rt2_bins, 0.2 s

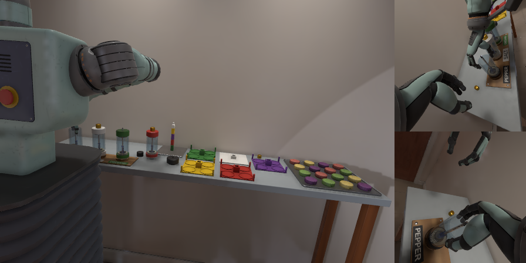R 379 116 969, -2 2 -100, 77 64 0, 48, tips 12 8 105, 20 69 106, 5 68 105. L 370 263 1046, 0 -1 -100, -77 64 -1, 23, tips 13 -21 105, 20 -57 105, 5 -57 105. Base. Camera -521 -509 1244, 97 9 -24, 11 -99 8

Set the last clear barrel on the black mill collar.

0 128 127 121 128 128 128 151 128 125 129 128 130 128 128 130 129 128 128 128 128 128 128 181 128 128 128 128 128 128 128 128 128 128 128 128
